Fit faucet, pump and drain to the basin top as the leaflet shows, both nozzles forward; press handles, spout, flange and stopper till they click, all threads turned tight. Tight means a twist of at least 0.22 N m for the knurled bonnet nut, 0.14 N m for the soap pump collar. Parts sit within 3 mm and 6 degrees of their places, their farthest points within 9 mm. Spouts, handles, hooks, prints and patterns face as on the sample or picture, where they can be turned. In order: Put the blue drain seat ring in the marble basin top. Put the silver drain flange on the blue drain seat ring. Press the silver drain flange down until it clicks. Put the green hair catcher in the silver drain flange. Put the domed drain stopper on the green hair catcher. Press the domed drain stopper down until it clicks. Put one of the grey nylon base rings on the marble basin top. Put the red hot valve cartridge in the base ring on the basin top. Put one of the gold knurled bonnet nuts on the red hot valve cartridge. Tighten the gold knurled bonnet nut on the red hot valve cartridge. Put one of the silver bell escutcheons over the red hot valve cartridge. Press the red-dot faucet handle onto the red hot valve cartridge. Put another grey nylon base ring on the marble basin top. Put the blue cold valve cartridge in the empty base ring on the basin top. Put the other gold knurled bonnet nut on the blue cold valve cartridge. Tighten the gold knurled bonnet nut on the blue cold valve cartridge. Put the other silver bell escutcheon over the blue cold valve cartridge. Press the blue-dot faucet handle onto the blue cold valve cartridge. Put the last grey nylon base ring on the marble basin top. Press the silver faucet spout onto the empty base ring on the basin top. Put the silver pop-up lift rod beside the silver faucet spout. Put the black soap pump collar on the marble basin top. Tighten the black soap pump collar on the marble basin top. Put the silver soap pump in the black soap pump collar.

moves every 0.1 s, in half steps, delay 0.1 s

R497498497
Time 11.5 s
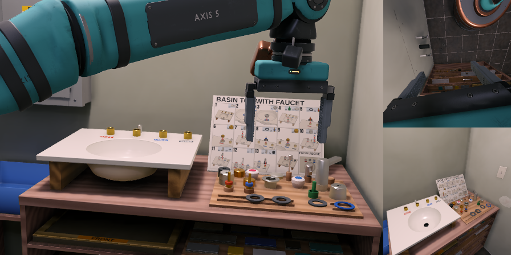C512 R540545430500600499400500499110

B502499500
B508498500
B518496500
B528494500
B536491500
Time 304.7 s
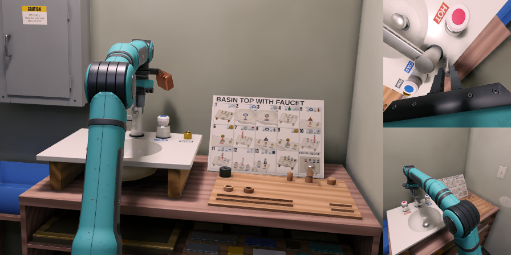C512 R453579666497600497431500573015

hold
R501496497500500500515
hold
hold
R499498498499500498500
hold
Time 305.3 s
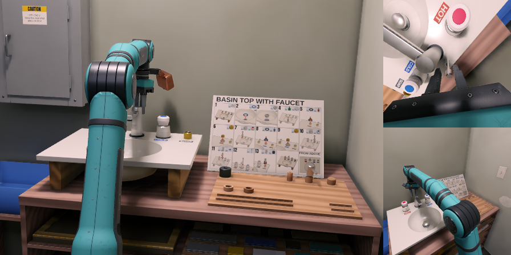C512 R453579666497600497432500573030

hold
hold
hold
hold
hold
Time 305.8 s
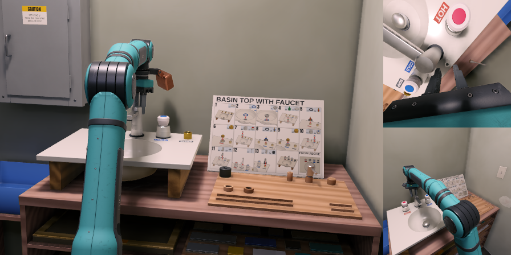C512 R453579666498600497432501573030

hold
hold
hold
hold
hold
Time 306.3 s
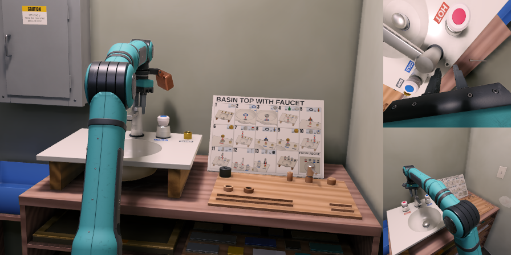C512 R453579666498600497431501573030

hold
hold
hold
hold
hold
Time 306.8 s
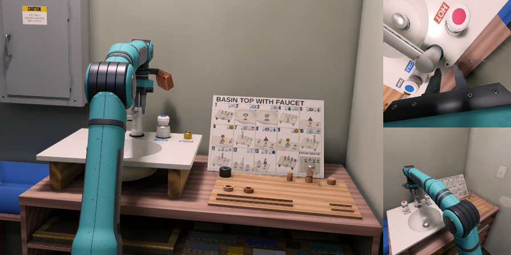C512 R453579666498600497431501573030

hold
hold
hold
hold
hold
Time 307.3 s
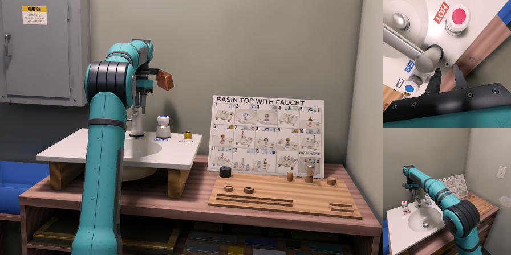C512 R453579666498600497431501573030

R499496503502504499500
R497496508502506499500
R493496516504514498500
R490496523504520498500
R488494533506530498500
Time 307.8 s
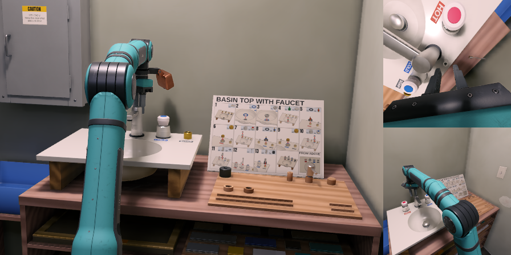C512 R452579668498600498435500576030

R485492543505536496500
R485492547507540495500
R483492548507544495508
R485494547507544495500
R486494545506544493500
